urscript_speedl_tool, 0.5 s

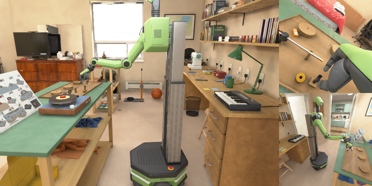R -501 392 1731, 0 100 0, -99 0 15, 15, tips 15 26 125, 15 67 125, 6 43 74, -10 40 66. Base. Camera 475, 0 27 96, 100 0 0

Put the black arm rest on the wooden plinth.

speedl(in_tool([-0.001, -0.002, 0.039, 0.00, 0.00, 0.00]), a=5)
rq_move(216)
set_thumb([0.000, 0.000, 0.000])
set_index([0.000, 0.000, 0.000])
set_middle([0.000, 0.000, 0.000])
set_ring([0.000, 0.000, 0.000])
set_base([0.000, 0.000, 0.000])
